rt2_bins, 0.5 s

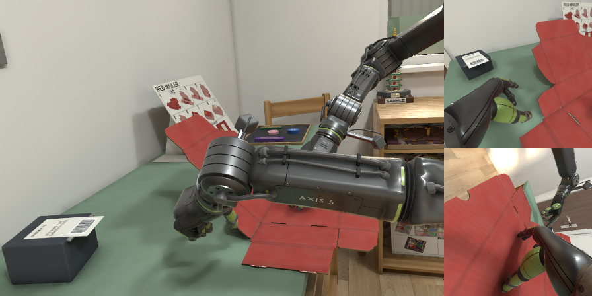R 454 -9 795, 48 1 -88, 8 100 5, 96, tips 14 -13 123, 24 104 125, 6 106 126, -10 40 66, -21 39 60. L 563 251 840, -10 -56 -82, -99 16 0, 45, tips 26 -24 127, 25 -108 124, 5 -61 116, -10 -38 61, -22 -37 56. Base. Camera 327 802 1132, 35 -90 -25, -94 -34 -10

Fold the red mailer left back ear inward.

0 128 128 128 128 128 128 21 128 128 128 128 128 128 128 128 128 128 128 128 128 128 128 128 128 128 128 129 128 0 124 136 126 128 128 128 129 117 128 128 127 129 129 127 129 128 128 128
